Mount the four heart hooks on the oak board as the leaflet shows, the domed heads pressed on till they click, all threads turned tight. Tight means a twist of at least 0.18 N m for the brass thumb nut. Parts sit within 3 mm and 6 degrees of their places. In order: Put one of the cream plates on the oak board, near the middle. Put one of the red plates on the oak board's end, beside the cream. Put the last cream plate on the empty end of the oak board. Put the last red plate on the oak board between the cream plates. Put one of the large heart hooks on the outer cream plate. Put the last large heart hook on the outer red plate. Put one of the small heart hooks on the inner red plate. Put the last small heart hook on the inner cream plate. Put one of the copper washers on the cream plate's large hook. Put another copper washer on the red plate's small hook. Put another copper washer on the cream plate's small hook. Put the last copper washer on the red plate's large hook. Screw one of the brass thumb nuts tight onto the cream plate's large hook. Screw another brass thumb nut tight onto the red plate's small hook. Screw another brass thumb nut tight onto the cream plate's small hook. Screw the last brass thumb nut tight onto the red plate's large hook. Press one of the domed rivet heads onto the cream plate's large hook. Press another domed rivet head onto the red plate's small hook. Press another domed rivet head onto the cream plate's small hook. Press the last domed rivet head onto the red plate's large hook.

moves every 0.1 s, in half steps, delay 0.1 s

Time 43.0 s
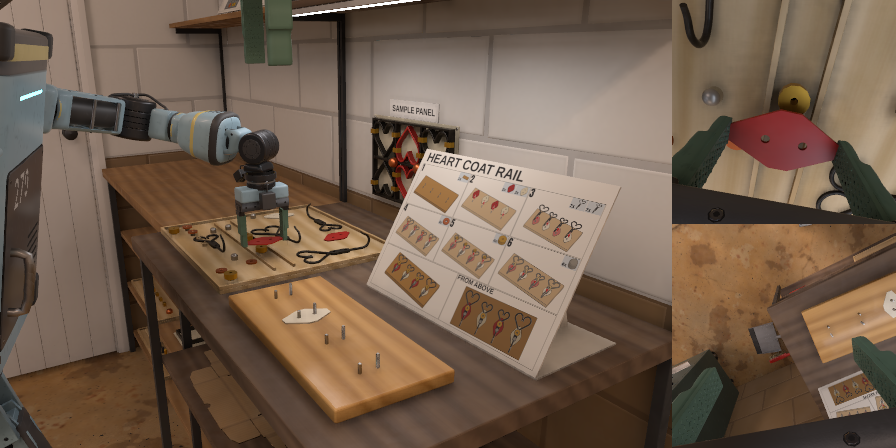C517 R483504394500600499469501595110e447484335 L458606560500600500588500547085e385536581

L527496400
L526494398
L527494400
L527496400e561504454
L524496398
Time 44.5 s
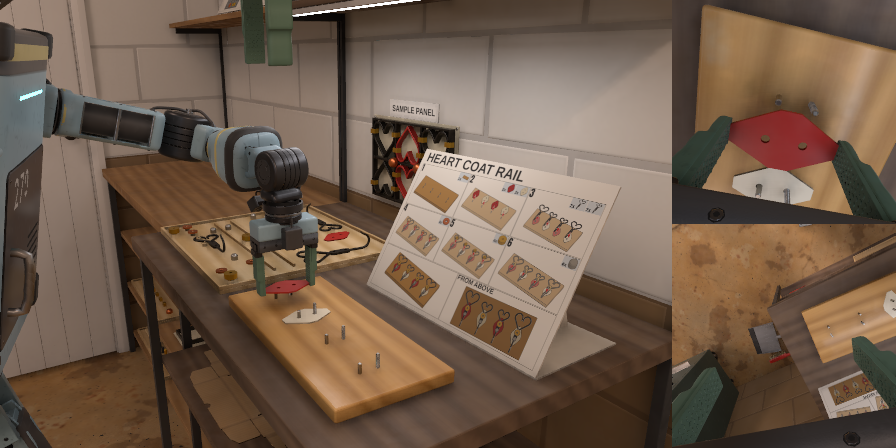C517 R483504394500600499469501595110e447484335 L475605492500600500588500547085e422542546

L496500513
L492502524
L489504530
L489504526
L495502515
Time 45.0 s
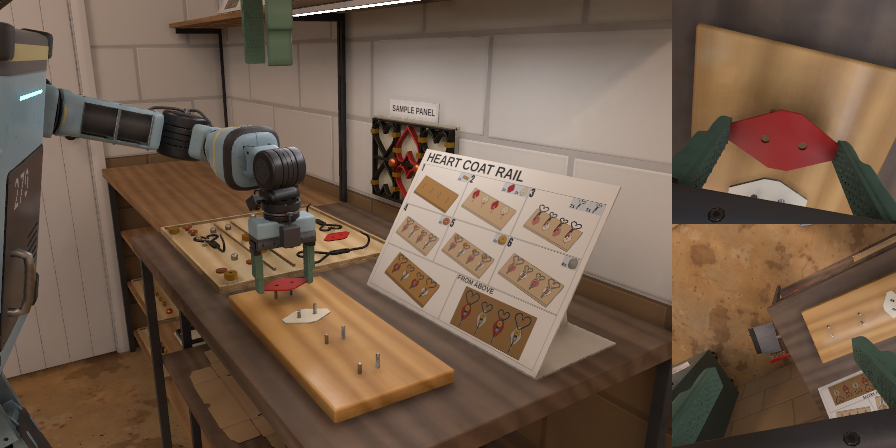C517 R483504394500600500469500595110e446484335 L474605496500600500588500547085e419542550

hold
L500500500
hold
hold
hold
L500502500
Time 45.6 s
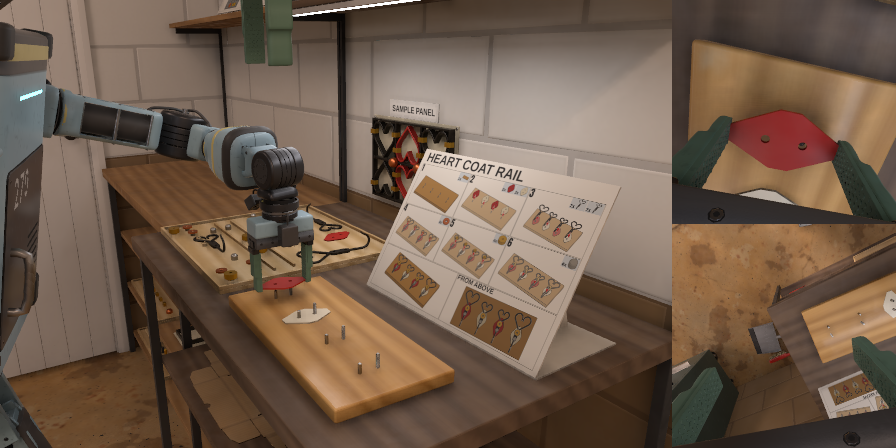C517 R483504394500600499469501595110e446484335 L473605498500600500588500547085e418542551

L500506500
L500506500
L500504500
L500506500
L500506500
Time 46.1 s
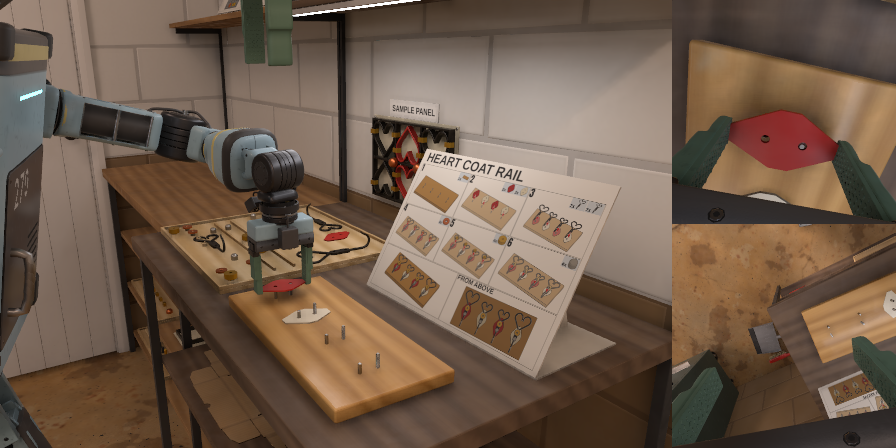C517 R483504394500600499469501595110e446484335 L473607498500600500588500547085e418543551

L500506500
L500504500
L498506500
L500508500
L500510502
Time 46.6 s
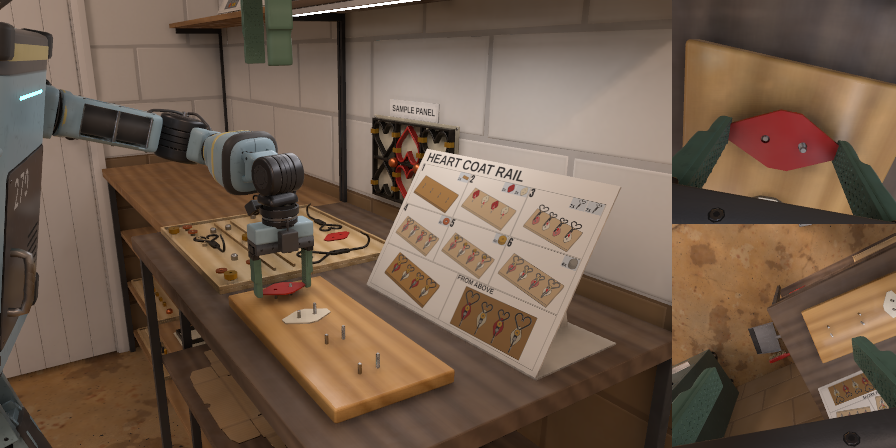C517 R483504394500600499469501595110e446484335 L473608498500600500588500547085e418544551

L500510502
L498510500
L498510500
L500508502
L500504502
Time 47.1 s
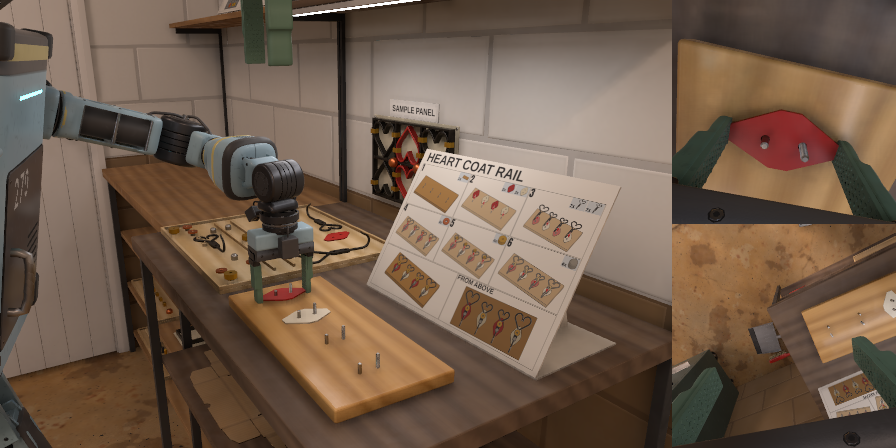C517 R483504394500600499469501595110e446484335 L473611498500600500588500547085e418545551

L500506502
hold
L500500500
L500500502
hold
hold
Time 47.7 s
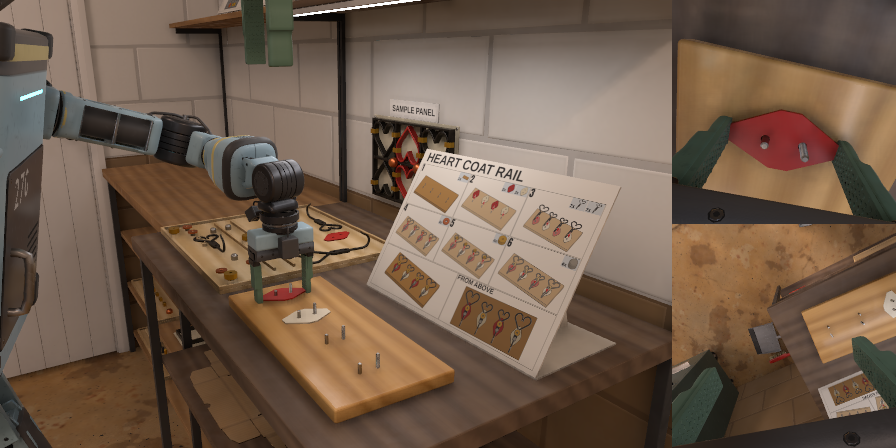C517 R484504394500600499469501595110e447484335 L473611498500600500588500547085e418545551

hold
hold
L500500502500500500510
hold
hold
L498500498502502502500
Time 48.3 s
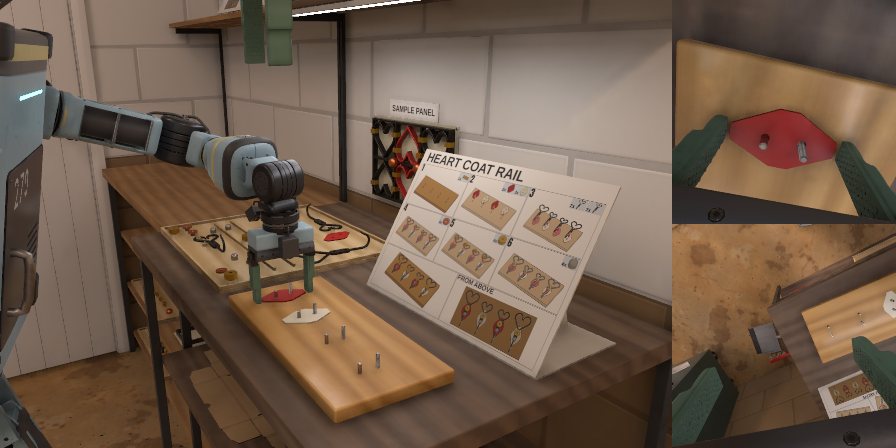C517 R483504394500600499469501595110e446484335 L473611498500600500588500547095e418545551

L496498503
L490488514500500500500
L479480532
L462482558
L448492581500498500500
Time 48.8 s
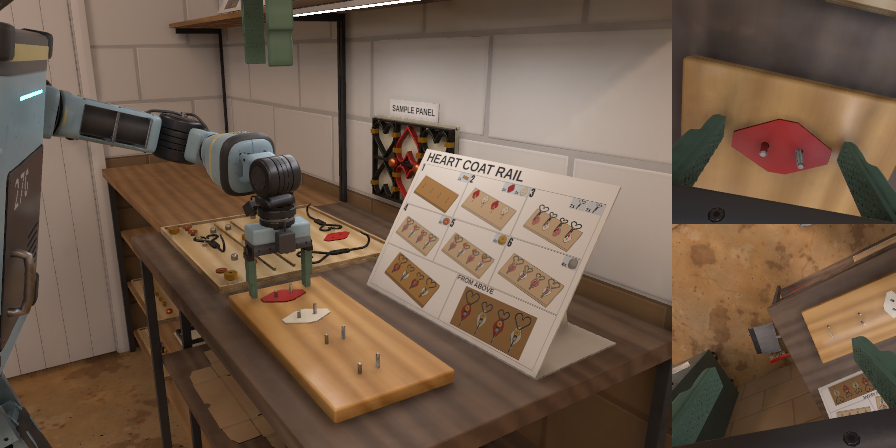C517 R484504394500600500469500595110e446484335 L471609502500600500588500547095e415544554

L441498590
L441500590500498500500
L441498590e422482563
L441500590498498502500e421478557
L441500590498496502500
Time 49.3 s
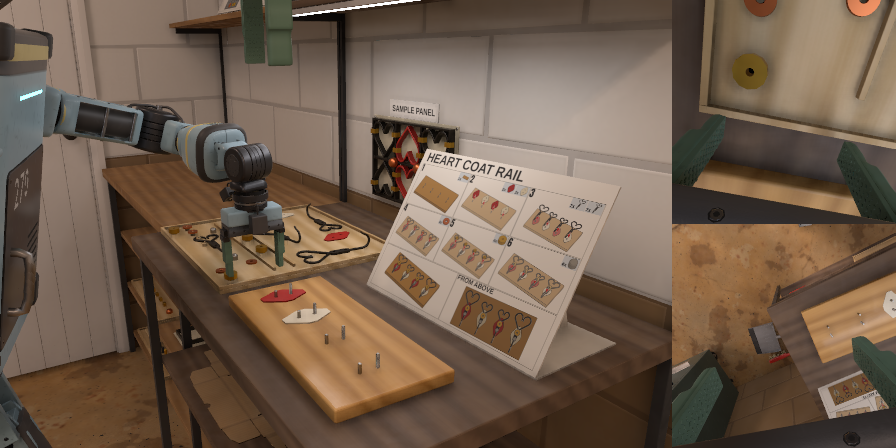C517 R483504394500600500469500595110e446484335 L455607525501600500588499548095e396541573

L439500590
L441500590500498500500
L441500590500498500500
L439500590500496500500
L441500590
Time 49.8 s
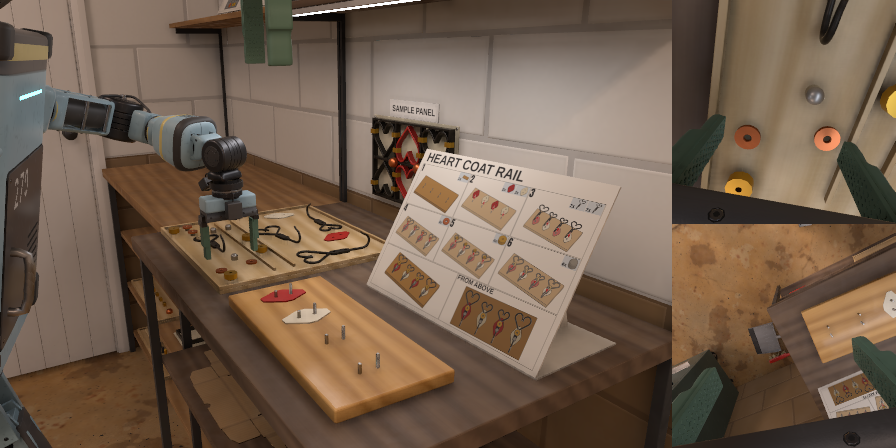C517 R483504394500600500469500595110e446484335 L439607550500600500586500550095e372536585

L441500590500498502500
L441500590500498502500
L441500590500498500500
L439500590500496500500
L441500590
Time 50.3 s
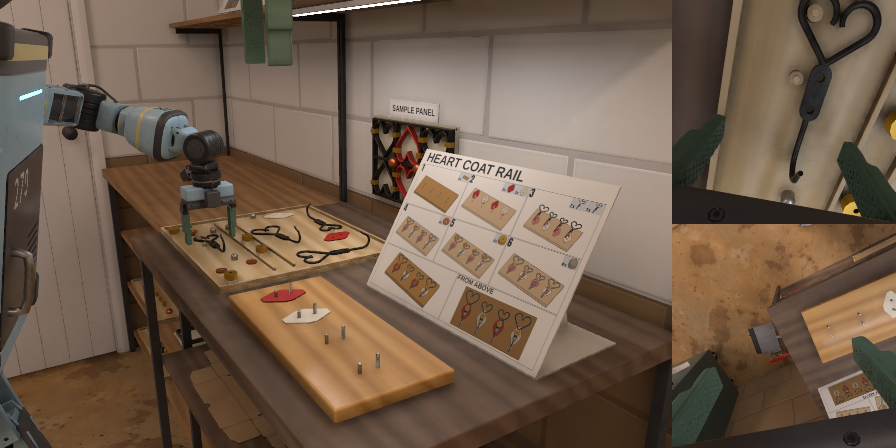C517 R483504394500600500469500595110e446484335 L424607573499600500585501552095e350530588

L441500590500498500500
L441500592500498500500
L441500590502496500500
L441500590
L439498590500498500500
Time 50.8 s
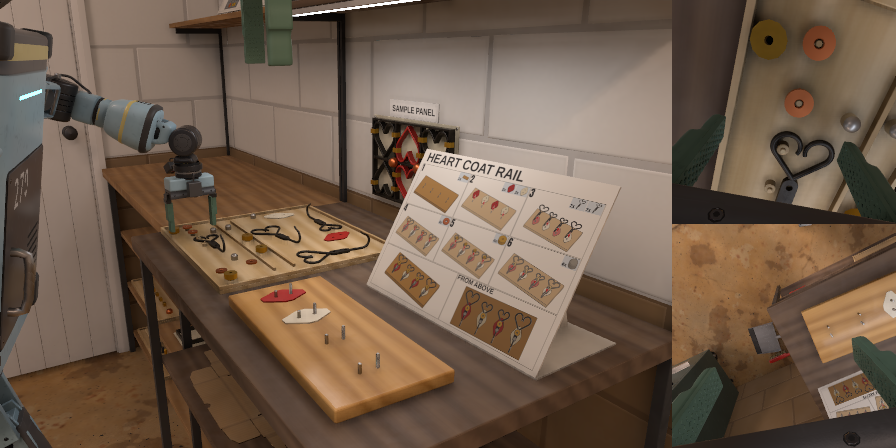C517 R483504394500600500469500595110e446484335 L406607600500600500584500555095e335524587

L441500590500498500500
L441500590500498500500
L441500590500498500500
L441500590500496500500
L443502590
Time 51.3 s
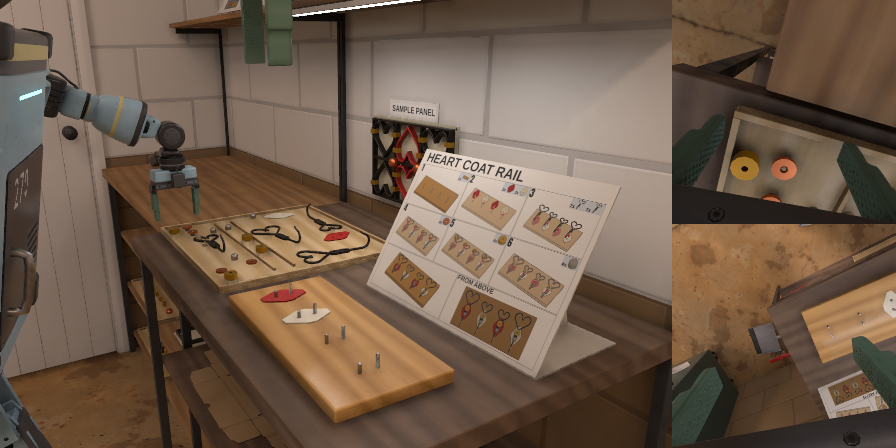C517 R483504394500600500469500595110e446484335 L389607625500600500583500556095e330521586

L446502583502498500500
L455500567
L470500546
L486500523
hold
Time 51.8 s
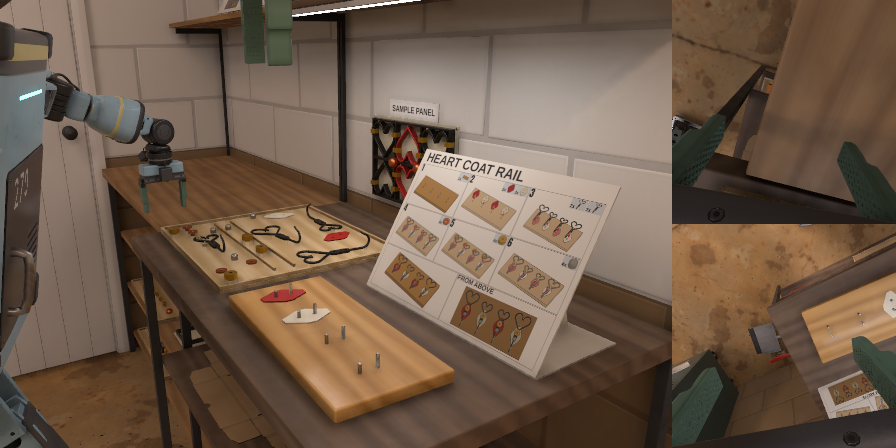C517 R483504394500600500469501595110e446484335 L376607645500600500582500558095e334524587

hold
hold
B501500498
B508502488
B520504472
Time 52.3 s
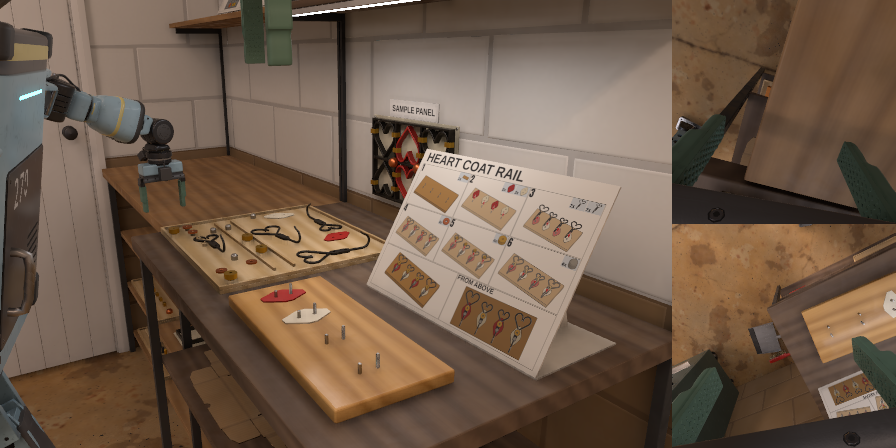C517 R483504394500600499470501595110e446483335 L376607646500600500582500557095e335524587

B533506455
B541508443
B544508439
B541507443
B533506453
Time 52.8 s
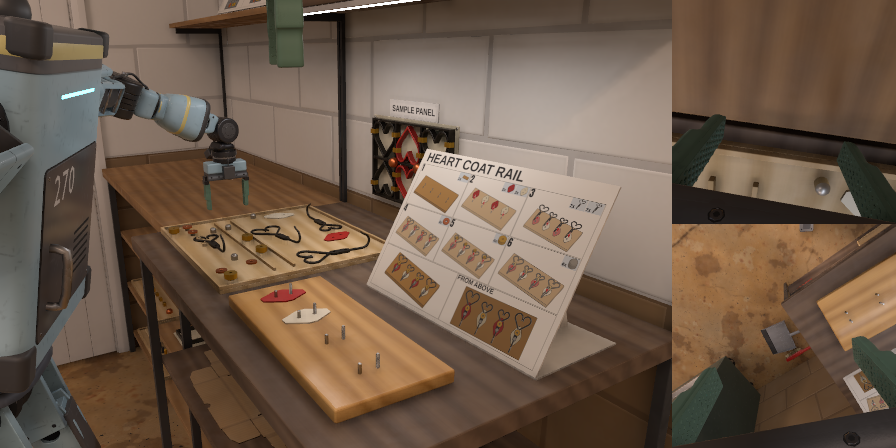C517 R490504383500600499486501599110e442484331 L427608650500600500591500543095e376524599

B521504469
B508502487
hold
hold
hold
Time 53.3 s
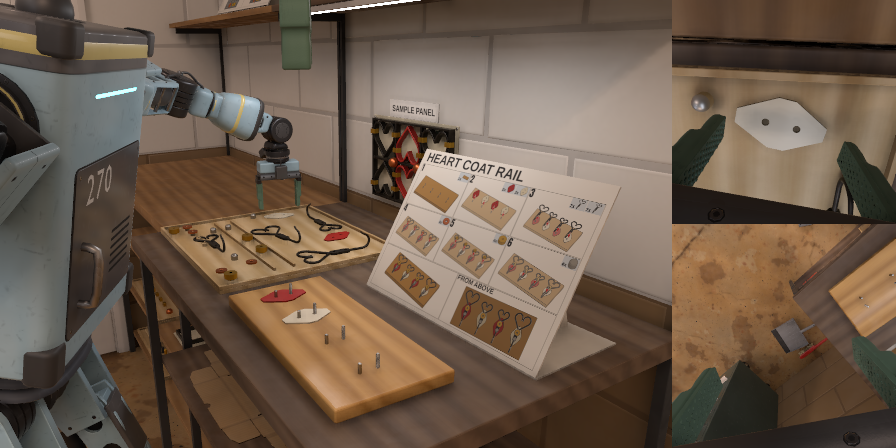C517 R492504376500600500496500600110e440484329 L456607647499600500594500533095e400524602

hold
hold
hold
hold
L502514498500502500503
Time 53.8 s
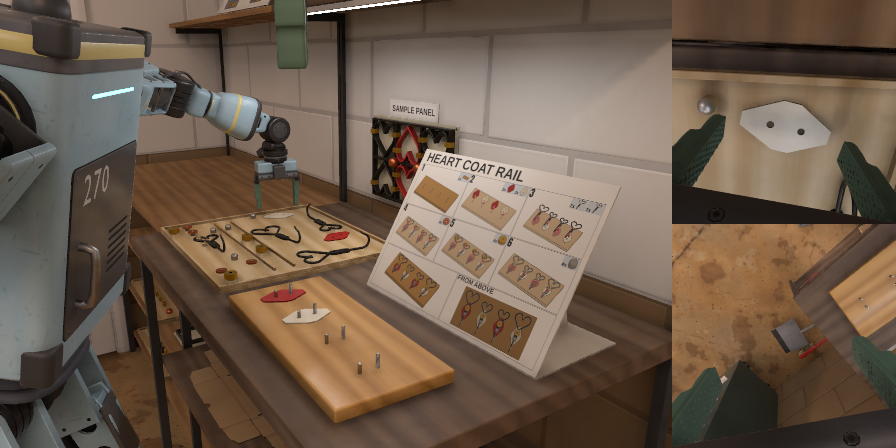C517 R492504376500600499496501600110e440484329 L456607647500600500594500533095e400524602

L508530497500504500500
L508536499
L502532502
L500520500
L500508498
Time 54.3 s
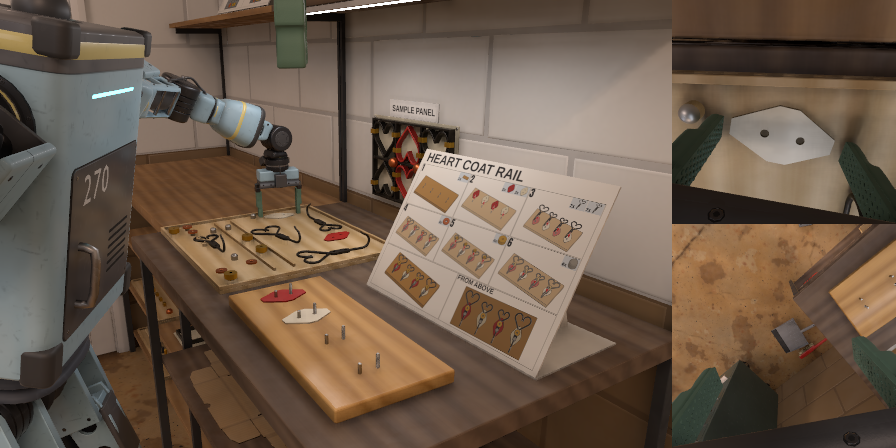C517 R492504376500600499496501600110e440484329 L457614647500600500595500532098e403527601

L500508500
hold
L500508500500500500477
hold
hold
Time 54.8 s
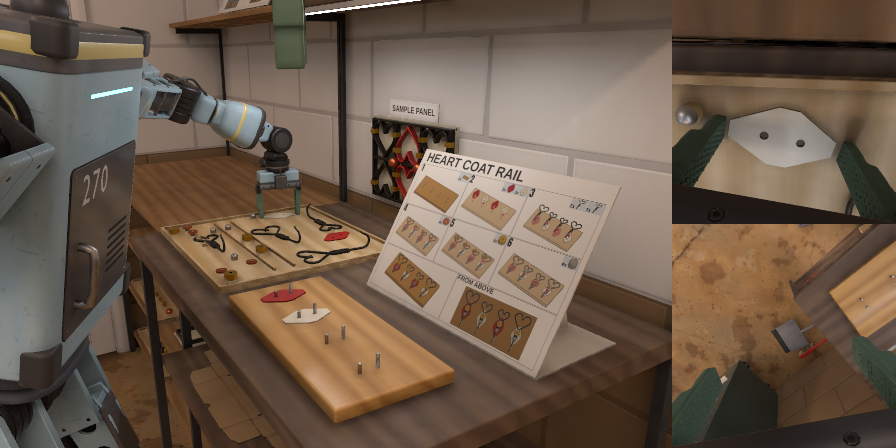C517 R491504376500600500496500600110e440484329 L457614647500600500595500532087e404527601

hold
hold
hold
L498490490
L497476474
L496470444
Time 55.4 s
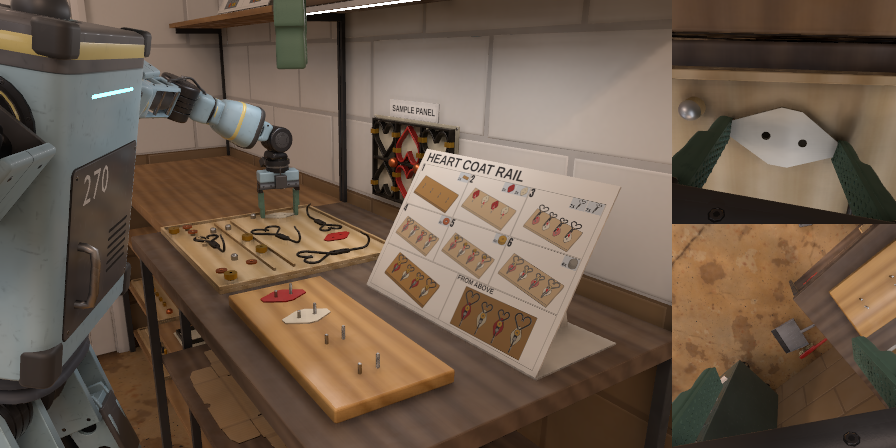C517 R492504376500600499496501600110e440484329 L457613645500600500595500532085e403527601

L494478412
L493484396
L495488393498498500500
L495490393498496500500
L495490393
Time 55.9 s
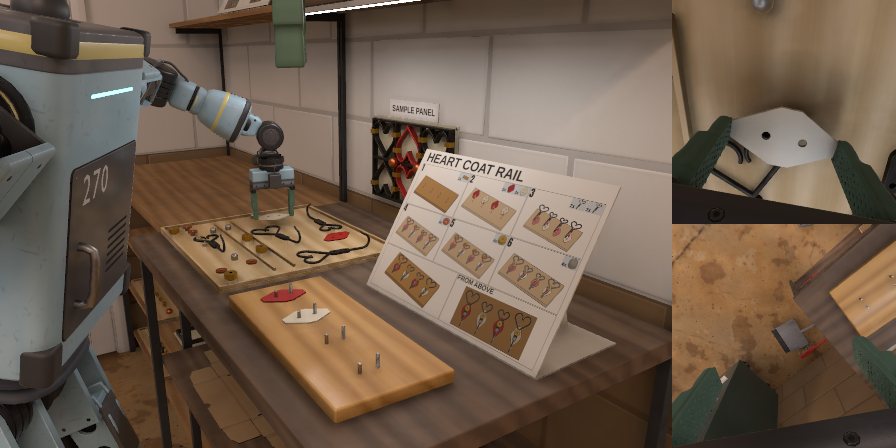C517 R491504376500600499496501600110e440483329 L455608620500600501595500533085e390517602

L495490393498498500500
L497490393498498500500
L497492395500498500500e494504499
L499494394500498500500
L505494393498496500500
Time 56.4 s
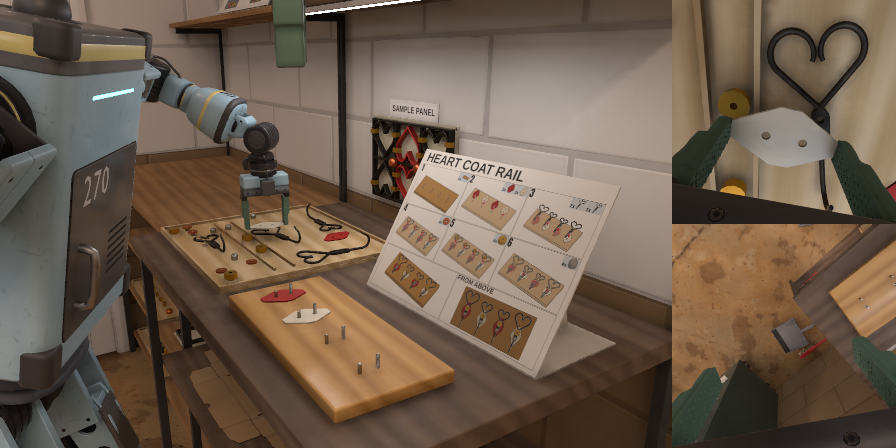C517 R491505376500600499496501600110e440484329 L454605591500600501594500535085e386514601

L511492394
L518494395500498502500
L524496398500498502500
L532496399500498500500
L534494398500498500500
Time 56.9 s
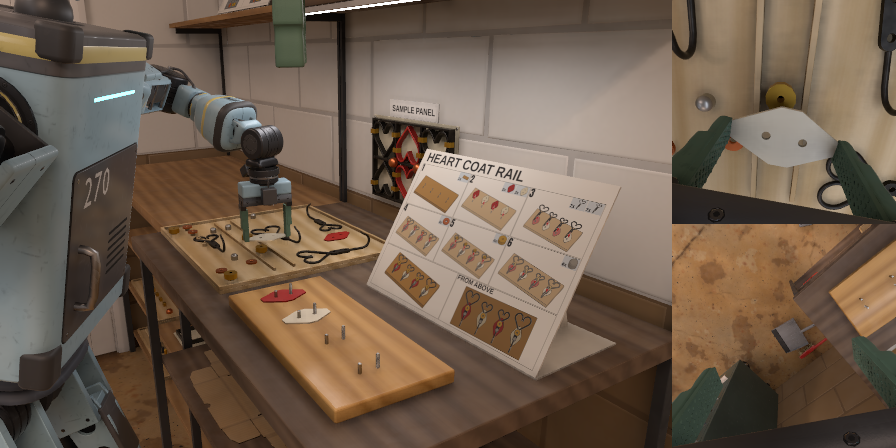C517 R491504376500600499496501600110e440484329 L459604562500600500593500537085e397522602

L537494400500498500500e585548485
L539496399498498500500e593546473
L539494399498498500500
L535498400500498500500
L539494401500496498500
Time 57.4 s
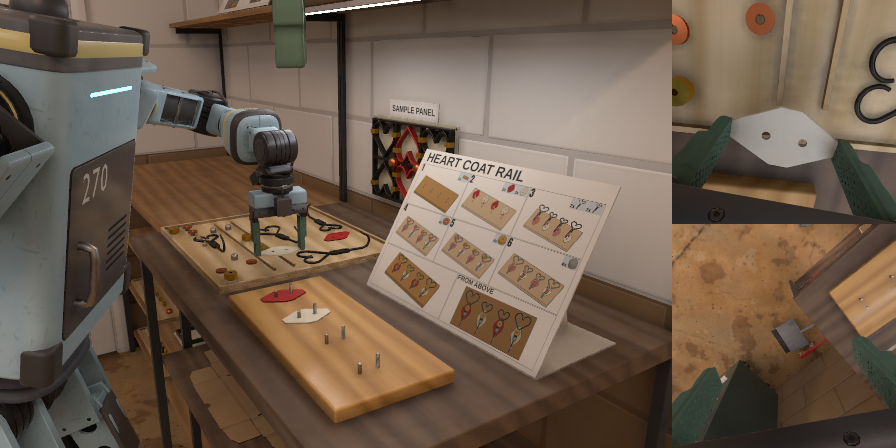C517 R491504376500600499496501600110e440483329 L469602534500600500592500539085e421535596

L539494399
L537494400500498500500
L537494400e590528425
L539496401500498500500e583520420
L539500399500498500500
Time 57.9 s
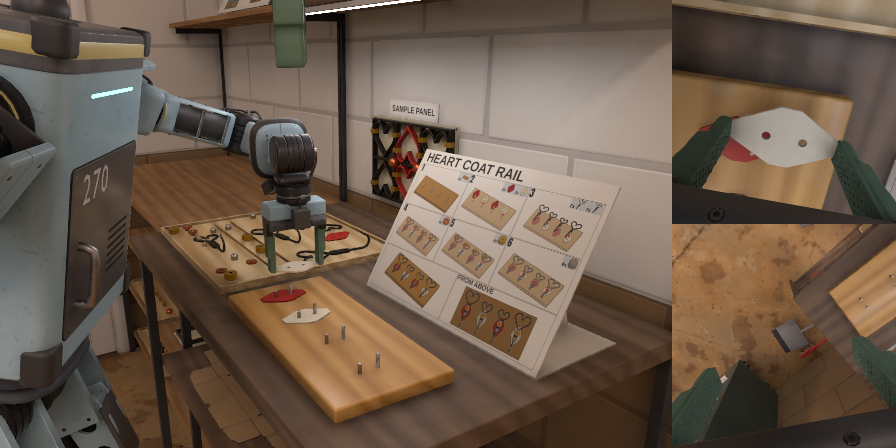C517 R491504376500600499496501600110e440483329 L480601507500600500591500541085e446546579

L539498399500498498500
L537500400500498498500
L537500400500496498500
L537500400
L537500402498498500500
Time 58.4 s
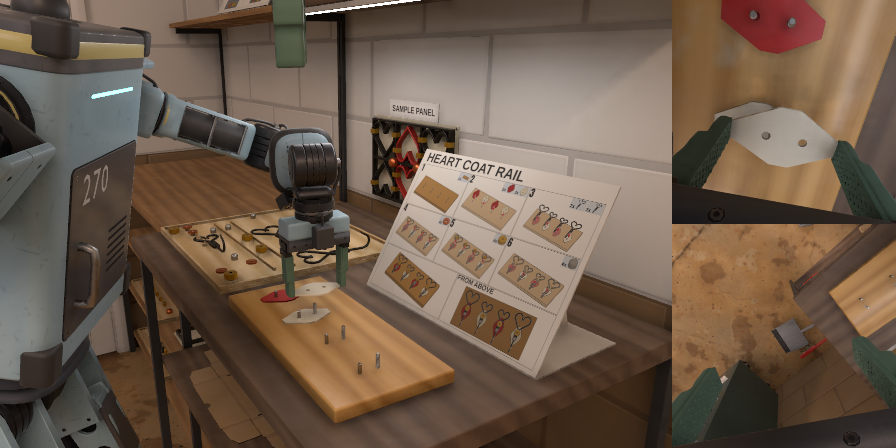C517 R491504376500600499496501600110e440483329 L490601479500600500590500544085e464551554

L537498402498498500500
L539498399500498498500e530488399
L539500399500498498500
L539500399
L539500401498498498500
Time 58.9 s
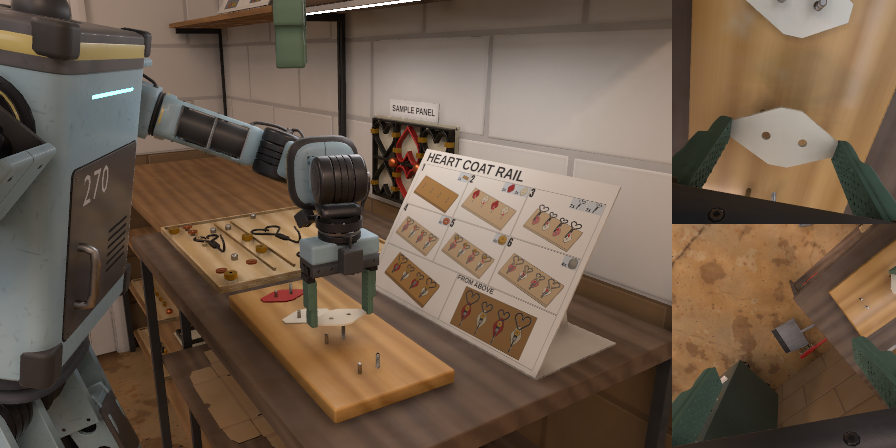C517 R491504376500600499496501600110e440484329 L501601451500600500589500546085e473550526

L539500401500496498500
L536502406
L529508426
L520514452
L512510477498500498500
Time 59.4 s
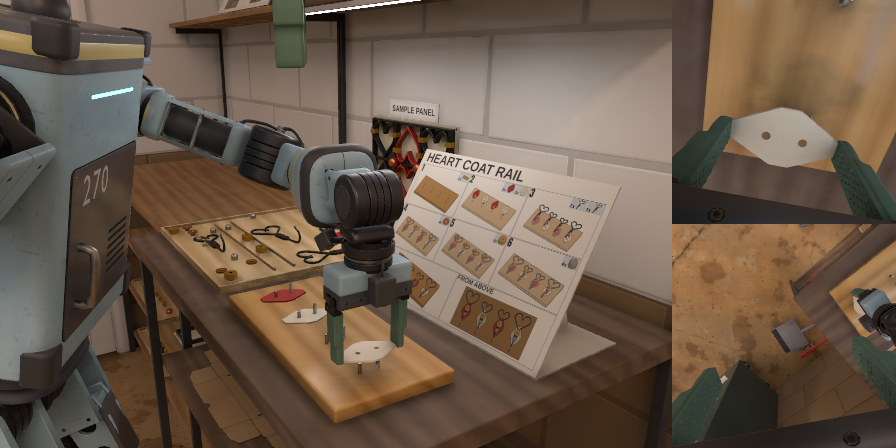C517 R491504376500600499496501600110e440484329 L509602429500600501588500548085e471545496

hold
hold
L500500500
L500500500
L498502513
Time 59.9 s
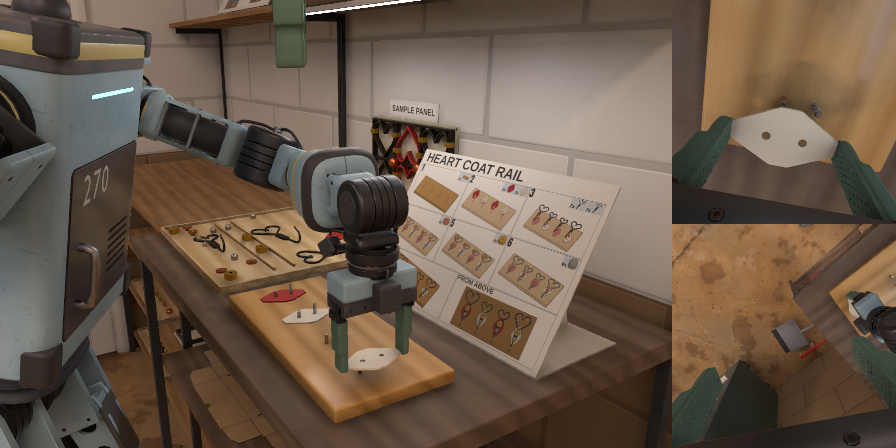C517 R491504376500600499496501600110e440484329 L510603426500600500588500548085e470545492

L496502525
L497504531
L497506527500500502500
L497504517
hold
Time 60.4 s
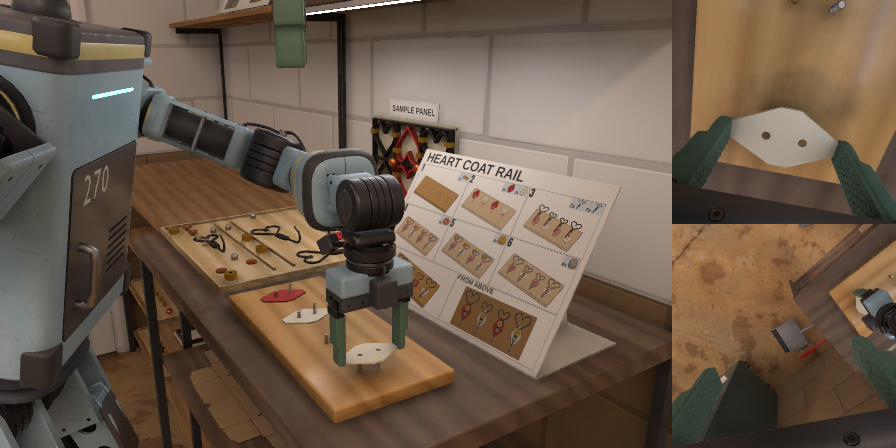C517 R491504376500600499496501600110e440484329 L510605432500600500588500548085e472547498

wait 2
L500500500
L500502500
L500504500
L500504500
L500504500
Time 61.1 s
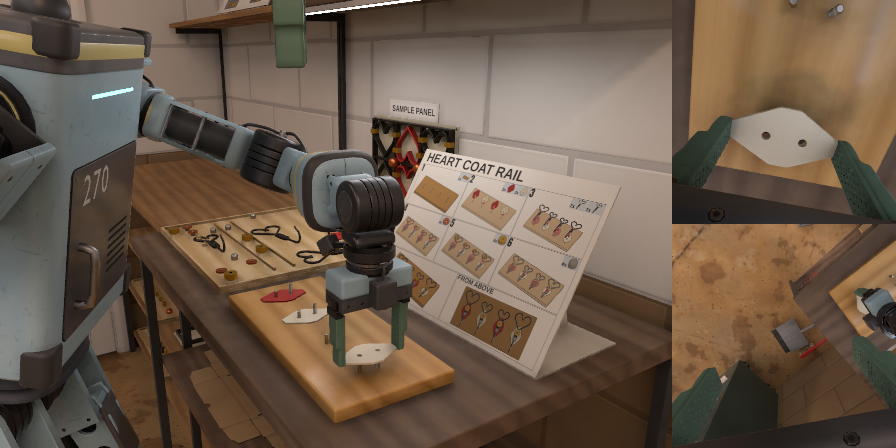C517 R491504376500600499496501600110e440484329 L510605432500600500588500548085e472547499

L500506500
L500506500
L500506500e500496500
L500506500
L500504500
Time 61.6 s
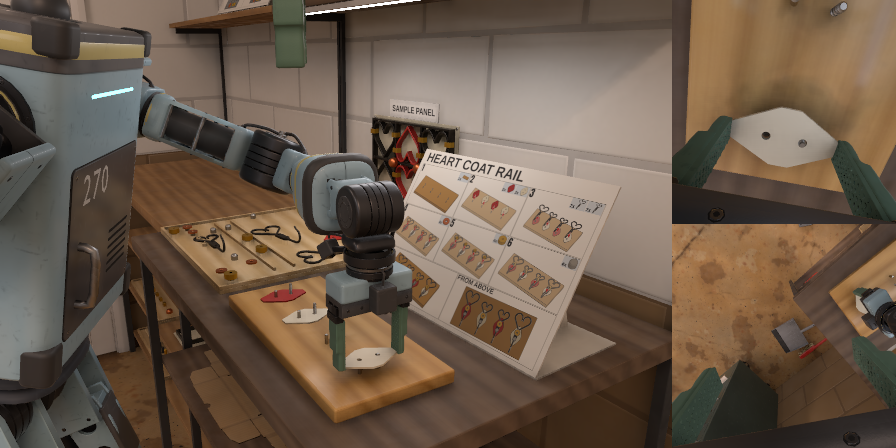C517 R491504376500600499496501600110e440484329 L510607432500600500588500548085e471548499

L500506500
L500508500
R500500500 L500510502
L500510502
L500510500
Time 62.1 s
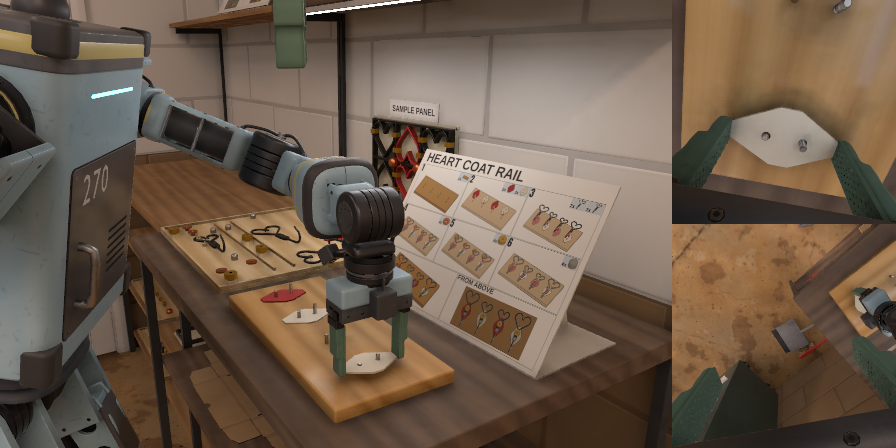C517 R491504376500600499496501600110e440484329 L510609432500600500588500548085e471548499

L500510500
L500506500
L500504500
L500504502
hold
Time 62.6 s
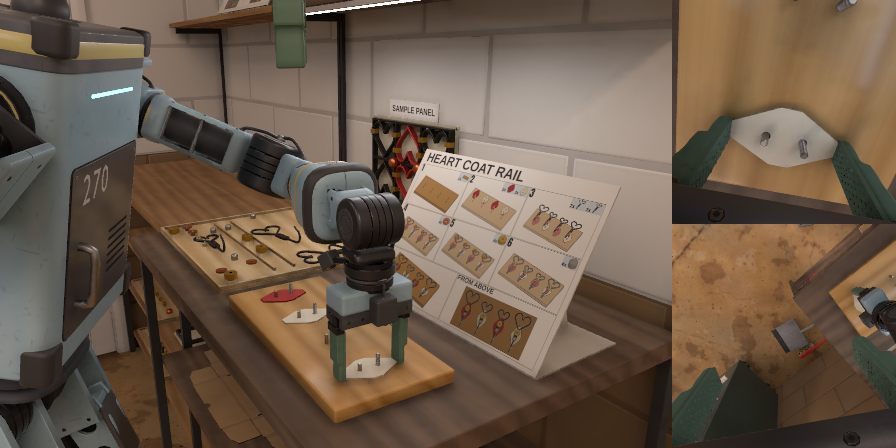C517 R491504376500600499496501600110e440483329 L510611432500600500588500548085e470549498

hold
hold
L500500500500500500510
hold
hold
hold
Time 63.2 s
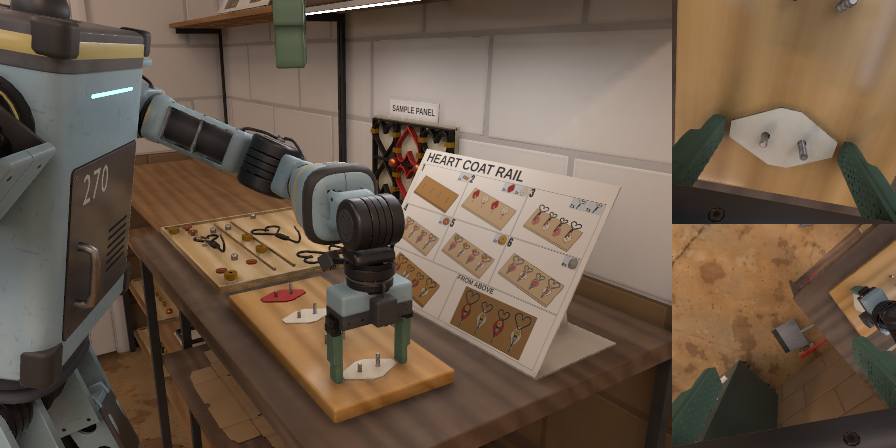C517 R491504376500600499496501600110e440484329 L510611432500600500588500548095e470549498

L499490506
L497476519
L498466543500494500500
L495466576500484500500
L493470597500474500473
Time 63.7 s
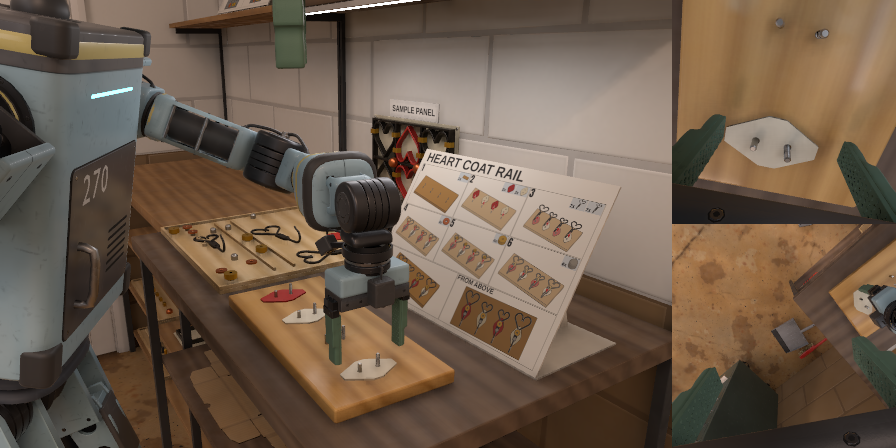C517 R491504376500600500496500600110e440484329 L509605439500600500586500551095e472549505

L492474603500468500500e503500605
L492480601500464502500e495500598
L494490601500462502500e488506594
L492502601500462502500e480510591
L494504601500462500500
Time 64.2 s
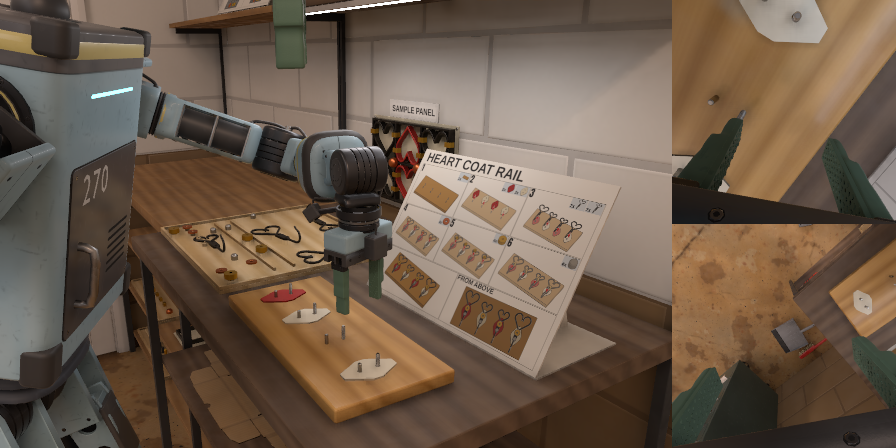C517 R491505376500600500496500600110e440484329 L507600467500600500566500575068e472550533

L494502601500464500500
L492508601502464502500
L494508601502462502500
L494508601500462500500
L494506601500464500500
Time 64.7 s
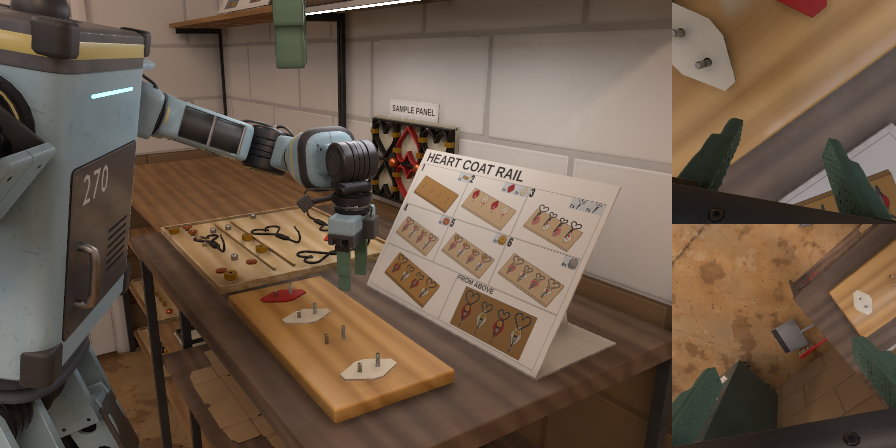C517 R491504376500600500496500600110e440484329 L505602495500600500535500594068e463552556

L494508601500464500500
L494508601500462500500e453488565
L493508599500464500500e452484562
L492506601500464502500
L492508599500462502500
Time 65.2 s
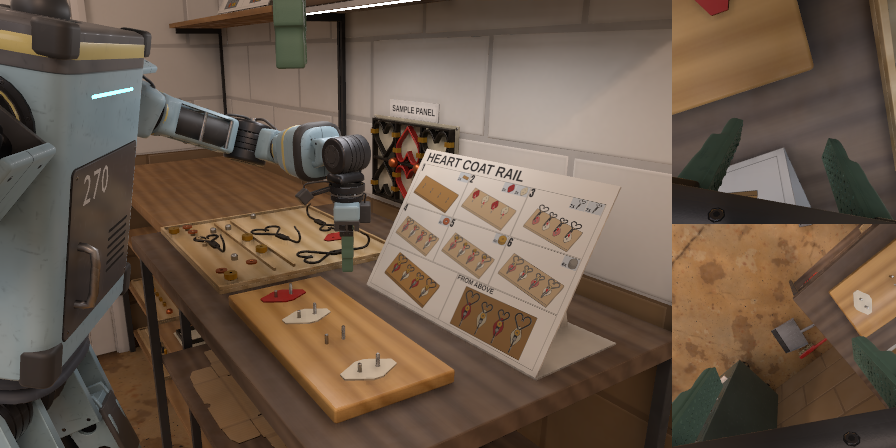C517 R491504376500600500496500600110e440484329 L503604523500600500501500600068e449550575

L494508601500462500500
L494508601500464500500
L494506601500464500500
L494506601500464500500
L494506601500462500500
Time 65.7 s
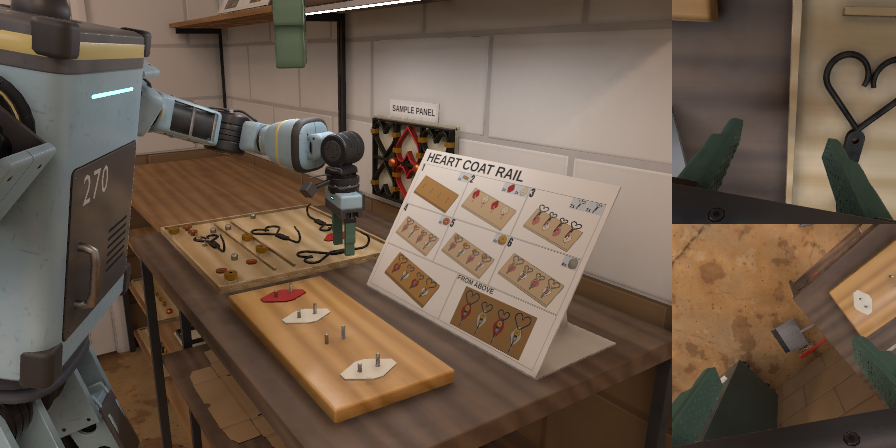C517 R491504376500600500496500600110e440484329 L501606551500600500465500594068e435547587

L493508599500462500500
L492508601502464500500e467478522
L494506601502464500500
L494506601500464498500
L492512601500466500500
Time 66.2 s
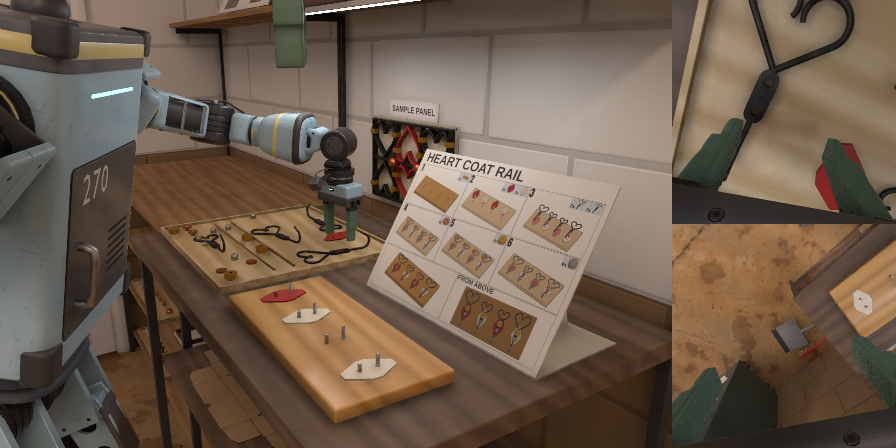C517 R491504376500600500496500600110e440484329 L500607578500600500435500576068e426542593

L494510589500474500500
L494512568500488500500
L497510541
L501504516
L500500502502500500500
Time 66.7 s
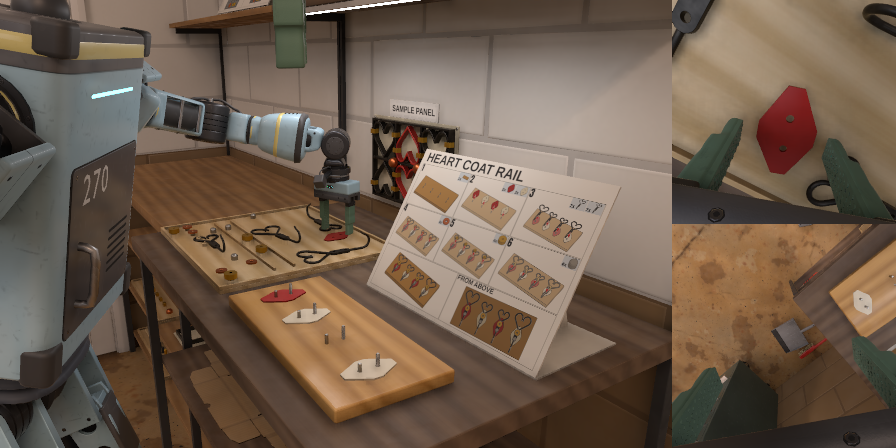C517 R491504376500600499496501600110e440484329 L498610597500600500424500565068e423541595

L500500500
hold
L500504500500498500500
L500510502
L498514502500498500500
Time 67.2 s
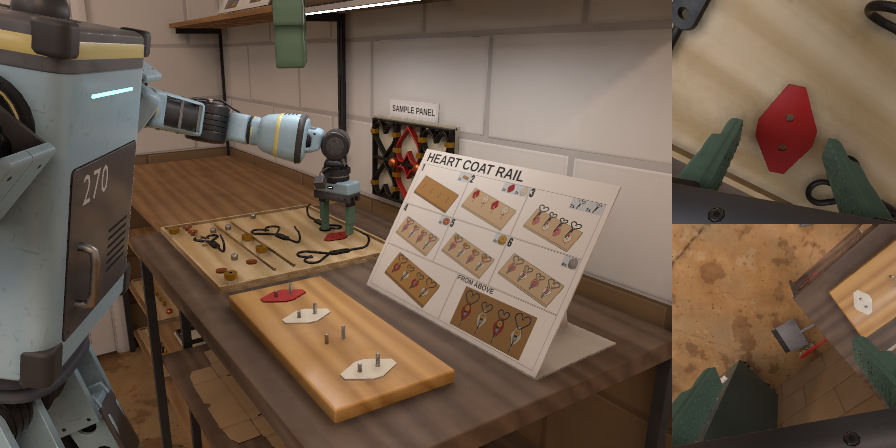C517 R491504376500600499496501600110e440484329 L498611597500600500424500564068e423541595

L498516502500498500500
L498514502
L500508500
hold
L500500500
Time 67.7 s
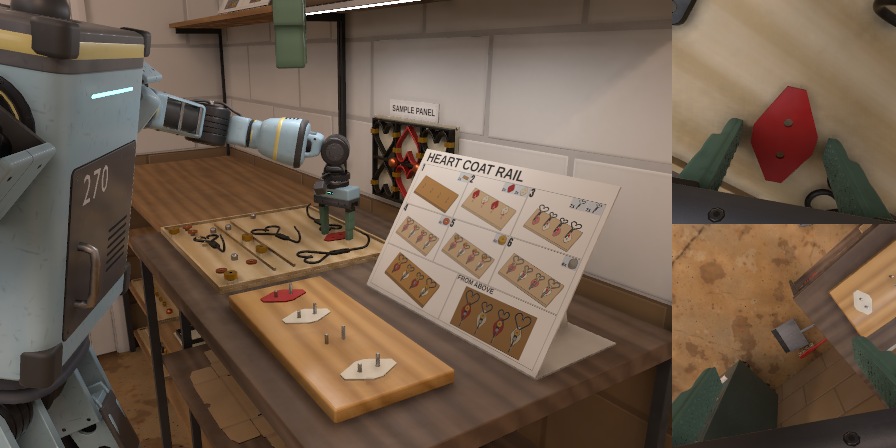C517 R491504376500600499496501600110e440484329 L498614598500600500423500564068e423542594

L500500500500500500473
hold
hold
hold
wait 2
L499490486
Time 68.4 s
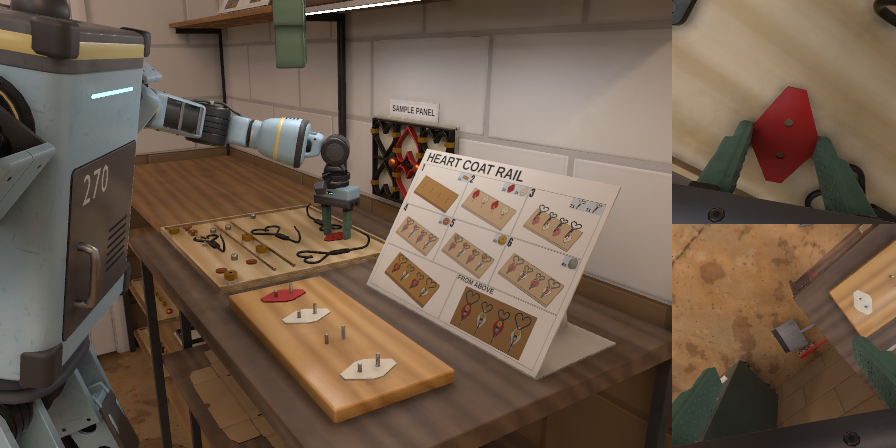C517 R491504376500600499496501600110e440484329 L498614598500600500423500564052e423542594

L500480465
L503480438500502500500
L502486412500506500500
L502490400500508500500e513502496
L502490398500510500500
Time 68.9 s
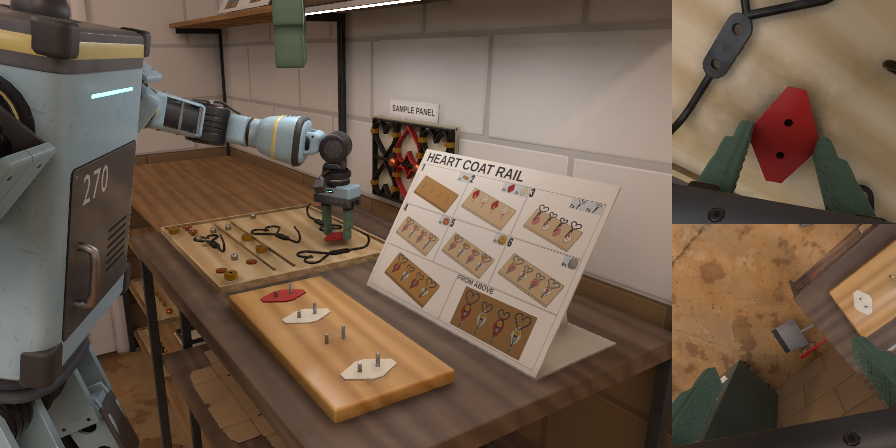C517 R491504376500600499496501600110e440484329 L498611585500600500424500565051e423542594

L502490398498510500500
L501492396498508500500
L502494398500508502500
L504492398500510502500
L504492398500510500500
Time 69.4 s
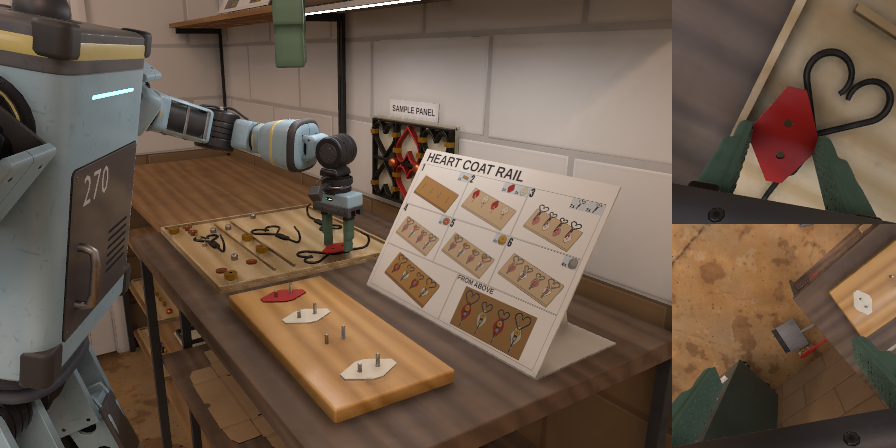C517 R491504376500600499496501600110e440484329 L499608556500600500430500571051e430546590

L502492398500510500500e543516466
L502492398500510500500e546516461
L504490398500510500500e549518455
L500494396498508500500e550522450
L502492398498508500500e549518446
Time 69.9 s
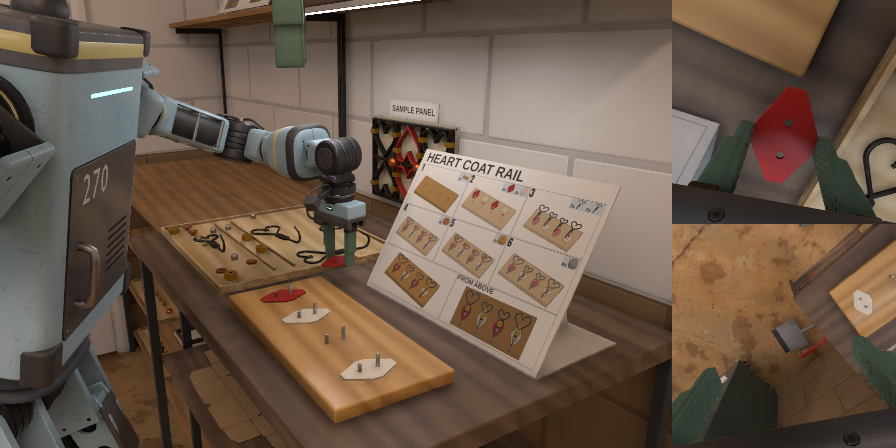C517 R491504376500600499496501600110e440483329 L499606528500600500437500578051e443551579

L502494398500510500500
L504490398500510500500
L502492398500508500500
L502492398500508498500
L502494398500510498500
